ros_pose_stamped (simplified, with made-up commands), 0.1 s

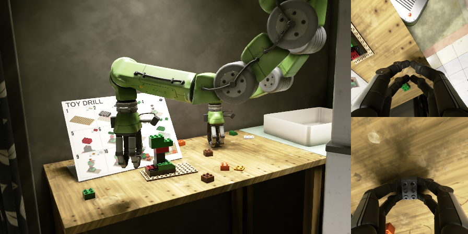R 494 -292 19, 0 0 -100, -72 69 0, 25, tips 18 -21 145, 18 20 145, -18 21 145, -18 -20 145. L 420 298 121, 0 0 -100, -50 86 0, 0, tips 18 8 147, 18 -6 147, -18 -6 147, -18 9 147. Base. Camera -233 901 427, 61 -77 -20, -79 -62 -4
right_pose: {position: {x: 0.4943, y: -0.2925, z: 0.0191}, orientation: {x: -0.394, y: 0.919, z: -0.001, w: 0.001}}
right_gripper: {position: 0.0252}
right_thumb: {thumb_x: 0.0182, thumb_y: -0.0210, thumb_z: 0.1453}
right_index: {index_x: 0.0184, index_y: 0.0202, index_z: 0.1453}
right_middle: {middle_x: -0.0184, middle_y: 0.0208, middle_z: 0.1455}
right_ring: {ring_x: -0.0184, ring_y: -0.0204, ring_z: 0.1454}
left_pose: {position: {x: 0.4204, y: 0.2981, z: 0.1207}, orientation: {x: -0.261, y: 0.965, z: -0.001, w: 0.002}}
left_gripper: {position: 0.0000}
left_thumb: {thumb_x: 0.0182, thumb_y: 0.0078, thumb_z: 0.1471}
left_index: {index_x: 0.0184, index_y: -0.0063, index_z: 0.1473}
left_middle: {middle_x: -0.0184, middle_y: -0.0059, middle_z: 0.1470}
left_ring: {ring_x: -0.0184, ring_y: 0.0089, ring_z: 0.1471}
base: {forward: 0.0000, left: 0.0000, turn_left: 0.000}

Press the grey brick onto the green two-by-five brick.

right_pose: {position: {x: 0.4943, y: -0.2911, z: 0.0285}, orientation: {x: -0.394, y: 0.919, z: -0.001, w: 0.001}}
right_gripper: {position: 0.0107}
right_thumb: {thumb_x: 0.0182, thumb_y: 0.0002, thumb_z: 0.1356}
right_index: {index_x: 0.0184, index_y: -0.0119, index_z: 0.1291}
right_middle: {middle_x: -0.0184, middle_y: -0.0121, middle_z: 0.1292}
right_ring: {ring_x: -0.0184, ring_y: 0.0122, ring_z: 0.1293}
left_pose: {position: {x: 0.4209, y: 0.2966, z: 0.1287}, orientation: {x: -0.252, y: 0.968, z: -0.001, w: 0.001}}
left_thumb: {thumb_x: 0.0182, thumb_y: 0.0023, thumb_z: 0.1446}
left_index: {index_x: 0.0184, index_y: 0.0011, index_z: 0.1438}
left_middle: {middle_x: -0.0184, middle_y: 0.0010, middle_z: 0.1440}
left_ring: {ring_x: -0.0184, ring_y: 0.0015, ring_z: 0.1442}
base: {forward: 0.0002, left: 0.0001, turn_left: 0.000}
